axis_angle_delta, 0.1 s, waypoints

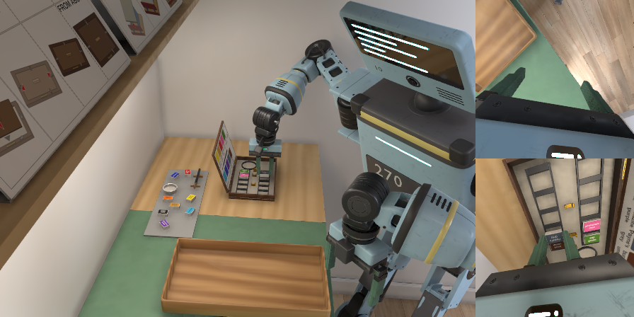R 171 -514 42, -2 -1 -100, 77 -64 -1, 31. L 470 168 244, 0 0 -100, 0 100 0, 110. Base. Camera 1054 619 949, -48 -71 -51, -83 56 1

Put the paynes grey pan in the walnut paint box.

right position: 0.2 0.1 -0.4; rotation: -0.62 0.15 -0.77 0.1; gripper: 0.0
left position: 0.0 0.0 0.0
base: 0.0 0.0 0.0
